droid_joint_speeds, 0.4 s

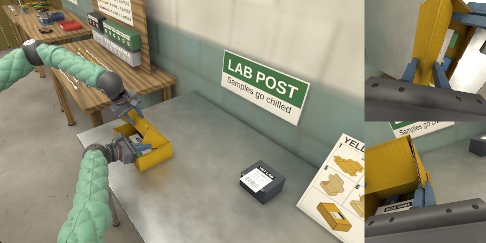R joints 98 28 -109 114 9 -70 105, 852 48 111, 95 19 -24, 19 -98 -3, 2. L joints 107 40 -100 104 80 -82 -13, 844 160 173, 39 9 -92, -89 -21 -40, 36. Torso joints 484. Base. Camera 697 -721 787, 30 75 -59, 93 -38 -1

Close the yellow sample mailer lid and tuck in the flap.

[0.01, 0.01, 0.00, 0.04, 0.01, -0.03, -0.01, 0.78, -0.01, -0.01, 0.02, -0.05, 0.08, -0.02, -0.05, 0.65, 0.000, 0.000, 0.000, 0.000]
